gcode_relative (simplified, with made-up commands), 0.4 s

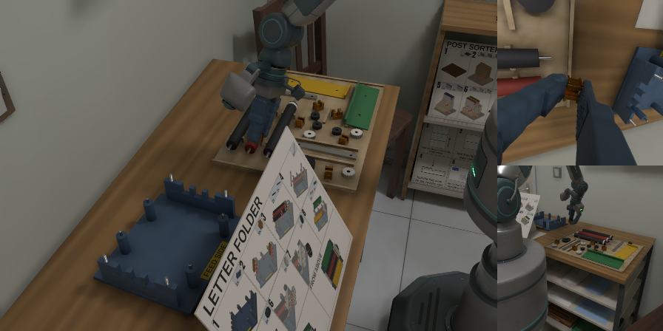R 668 176 106, 14 33 -93, 17 92 35, 19. Base. Camera 325 1044 816, 29 -70 -65, -93 -36 -3

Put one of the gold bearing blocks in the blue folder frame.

G91 G1 X39.0 Y106.1 Z10.6 A1.1 B-2.3 C5.2 S9.4
